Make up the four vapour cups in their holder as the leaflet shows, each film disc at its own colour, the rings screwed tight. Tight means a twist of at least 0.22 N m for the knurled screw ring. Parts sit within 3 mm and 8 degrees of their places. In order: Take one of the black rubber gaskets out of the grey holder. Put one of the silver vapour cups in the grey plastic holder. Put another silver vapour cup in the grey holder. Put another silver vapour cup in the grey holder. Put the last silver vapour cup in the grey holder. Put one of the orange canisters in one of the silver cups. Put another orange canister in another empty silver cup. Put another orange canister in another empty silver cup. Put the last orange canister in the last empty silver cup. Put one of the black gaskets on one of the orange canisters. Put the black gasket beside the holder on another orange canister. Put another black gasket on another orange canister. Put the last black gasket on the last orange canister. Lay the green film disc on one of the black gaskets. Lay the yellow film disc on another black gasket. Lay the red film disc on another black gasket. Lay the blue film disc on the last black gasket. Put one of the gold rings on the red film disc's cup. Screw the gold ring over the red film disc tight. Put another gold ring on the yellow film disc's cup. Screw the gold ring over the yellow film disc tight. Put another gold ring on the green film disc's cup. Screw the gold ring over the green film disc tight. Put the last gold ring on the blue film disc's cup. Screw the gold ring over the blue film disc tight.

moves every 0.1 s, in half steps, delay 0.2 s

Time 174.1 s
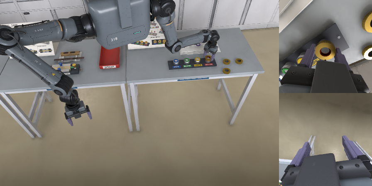C550 R408749413500600500407500464094e360625432 L628806588499600500565500424056e549736551

L502502499499608498500
L502502499498608499500
L502502499498610501500
L502502499500608500500
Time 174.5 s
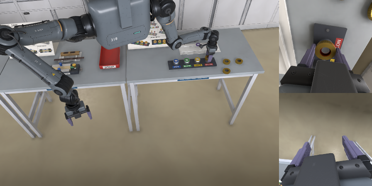C550 R408749413500600500407500464094e360625432 L628806588499600500489500401056e551734558

L502502499500608500500
L502502499500610500500
L502502499500610500500
L502502499499608498500
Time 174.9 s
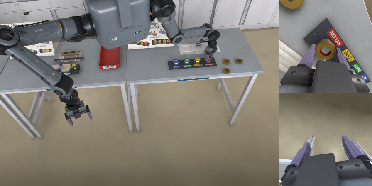C550 R408749413500600500407500464094e360625432 L628806588499600500420499440056e553729569

L502502499499608498500e505472542
L502500499499610498500
L502500499500610500500
L502500499500608500500e511470532
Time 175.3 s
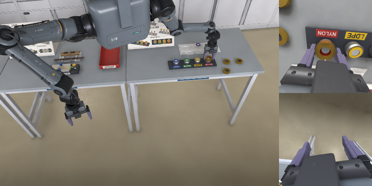C550 R408749413500600500407500464094e360626432 L628806588499600500401499517056e555722580

L500500500499600498500
L500500500499562498500
L500500500500522500500
hold
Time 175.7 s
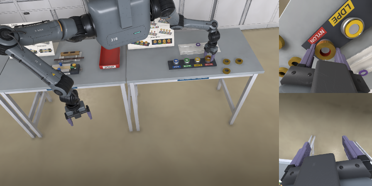C550 R408749413500600500407500464094e360626432 L628807588499600500444500583056e557716588

hold
L502502499500500500515
L502502499500500500511
hold
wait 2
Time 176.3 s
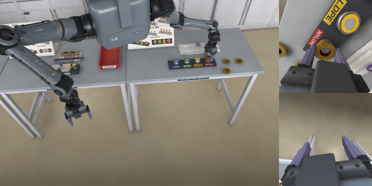C550 R408749413500600500407500464094e360625432 L628807588499600500453500588056e558715589

L500500500
L498500501500492500500
L499500502500454500500
L500500500500416500500e491526474
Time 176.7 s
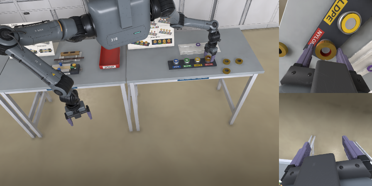C550 R408749413500600500407500464094e360626432 L628807588499600500453500588067e558715589

L500500500500398500500
L499502498501396502500
L498500501502396501500e489532461
L500500500502394499500
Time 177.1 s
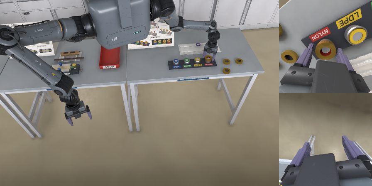C550 R408749413500600500407500464094e360625432 L628807588500600499414500551067e556719584

L498502499500394500500
L500500500500396500500e493528452
L502500499500396500500
L499500498501396502500
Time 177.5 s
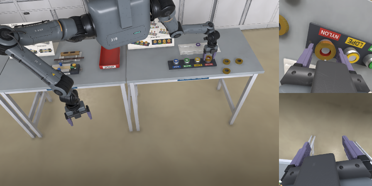C550 R408749413500600500407500464094e360625432 L628807588500600499403499474067e554726576

L500500500502396501500
L502500499502396499500
L500500500502396499500
L498500501501396502500
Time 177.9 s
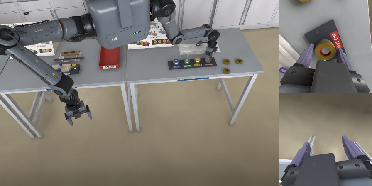C550 R408749413500600500407500464094e360625432 L628806588500600499451499413067e552731565

L500500500500396500500
L502500499502396499500
L500500500502396501500
L500500500502398501500
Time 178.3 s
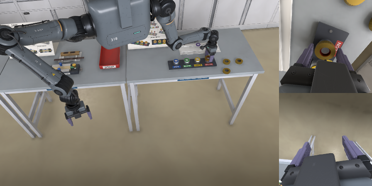C550 R408749413500600500407500464094e360625432 L628807588500600499529499404067e550735555

L502498501502398499500
L500500500500396500500
L500500500500396500500
L500500500502396499500
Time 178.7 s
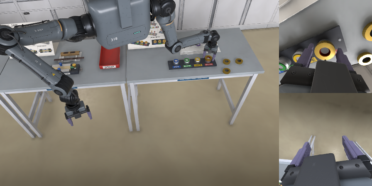C550 R408749413500600500407500464094e360625432 L628806588500600500589500454067e549737549

L500500500502396499500
L500500500502396501500
L502500501501398502500
L502500501500398500500
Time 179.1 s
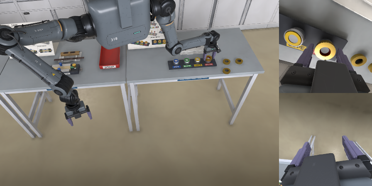C550 R408749413500600500407500464094e360625432 L628807588500600500595500532067e549737545

L500500500502396499500
L498500499502396501500e513498494
L500498500501396502500
L501498502500396500500
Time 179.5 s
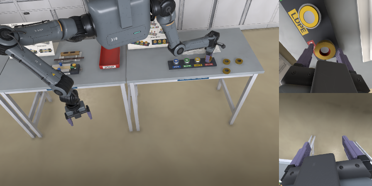C550 R408749413500600500407500464094e360625432 L628807588500600500543500590067e553736543

L502500499502396499500
L499502498501396502500
L498500501501396502500e534486489
L501498502500404500500
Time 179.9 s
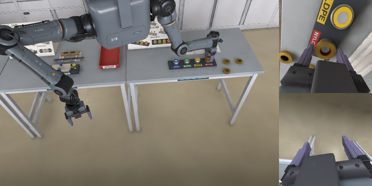C550 R408749413500600500407500464094e360625432 L628806588500600500465500594067e559735540

L500500500500442500500
L500500500501482502500
L498500501
hold
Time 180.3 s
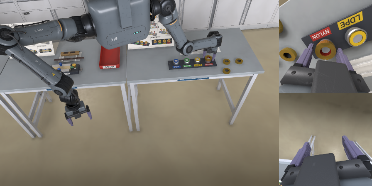C550 R408749413500600500407500464094e360625432 L628806588500600499415501553067e566732538

L502500499500500500478
hold
L500500500
hold
